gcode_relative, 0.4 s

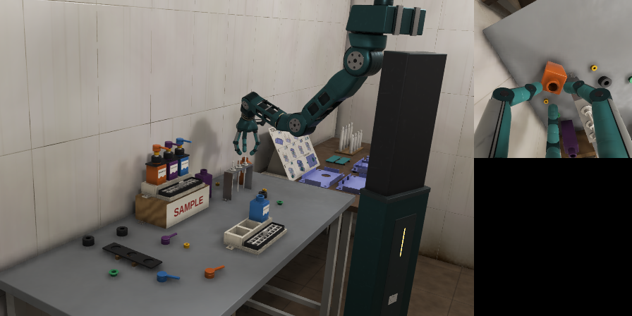R 615 55 150, -1 0 -100, -87 49 1, 41, tips 0 -29 153, 25 14 153, -25 15 153. Base. Camera -989 1330 702, 76 -59 -28, -59 -80 6

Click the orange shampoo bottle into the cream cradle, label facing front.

G91 G1 X-0.4 Y-1.3 Z-28.8 A-0.1 B-0.2 C-0.9 S41.3
